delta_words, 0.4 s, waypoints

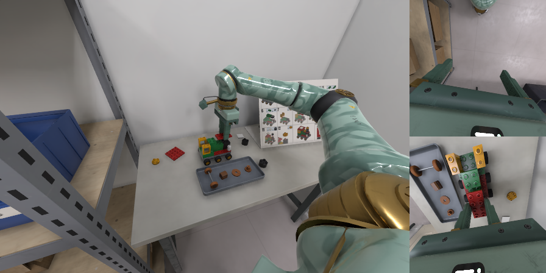R 78 321 459, 0 100 0, -32 0 95, 31. L -401 277 -334, 1 100 0, 20 0 -98, 110. Base. Head -42 36. Camera 429, 0 59 81, 100 0 0

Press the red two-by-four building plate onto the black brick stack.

R left 5 down 18 near 1 tipaway 0 close 30 L right 0 B500500500 E500500
